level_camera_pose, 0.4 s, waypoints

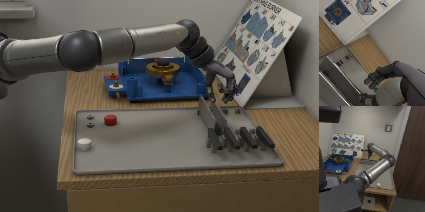R 165 472 1300, 0 100 0, 99 0 13, 17, tips 13 25 104, 20 54 105, 5 55 105, -8 34 55. Base. Camera 549, 1 36 93, 100 -2 0
R541618575500600500599500513017t500500500i500500500m500500500r500500500 B500500500

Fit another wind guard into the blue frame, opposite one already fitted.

R541623575501600499599500513019t500499500i500501500m500500501r500500501
